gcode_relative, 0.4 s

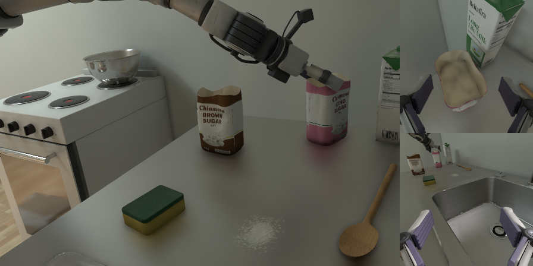R 614 -358 1007, 52 85 -7, 85 -53 -4, 96. L 838 531 1057, 58 59 -57, 72 -70 0, 96. Camera 1024 -261 1272, -52 77 -37, 85 52 -11

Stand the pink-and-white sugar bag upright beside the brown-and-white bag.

T1 G91 G1 X0.4 Y0.0 Z-0.2
T2 G91 G1 X7.5 Y17.3 Z-42.6 A0.3 B-0.1 C0.4 S55.7
